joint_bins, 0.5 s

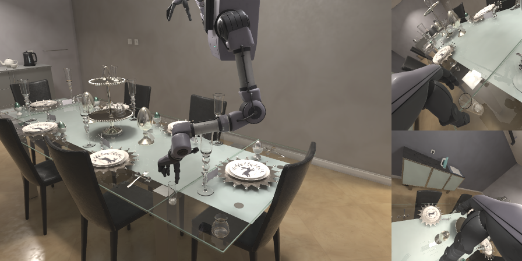R joints 62 98 134 -66 103 -135, 216 -313 809, 0 0 -100, 100 0 0, 96, tips 15 -12 123, 26 105 124, 5 106 125, -16 106 122, -40 102 103. L joints -18 12 98 46 -63 -69, 302 249 138, 0 1 -100, -51 86 1, 65, tips 15 -7 125, 24 -87 125, 5 -87 125, -11 -40 66, -27 -38 60. Torso joints 786. Base. Camera 336 1406 791, -11 -93 -35, -99 12 0

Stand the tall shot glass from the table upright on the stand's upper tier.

128 128 128 128 128 128 255 128 128 128 128 128 128 128 128 128 128 128 128 128 128 128 135 123 100 135 139 107 131 128 124 128 128 135 128 128 135 128 128 128 128 128 128 128 128 128 128 128
